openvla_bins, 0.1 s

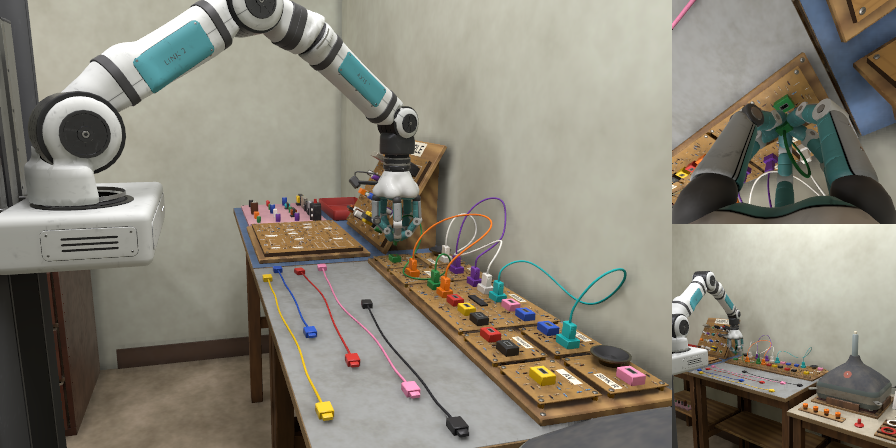R 133 27 1224, 0 98 22, 97 -6 24, 7, tips 0 -9 144, 14 0 139, 6 12 141, -6 12 141, -15 0 140. Base. Camera 373, 0 -98 -22

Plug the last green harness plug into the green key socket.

128 130 128 128 128 128 10 128 128 128 128 128 128 128 128 128 128 128 128 128 128 128 128 128 128
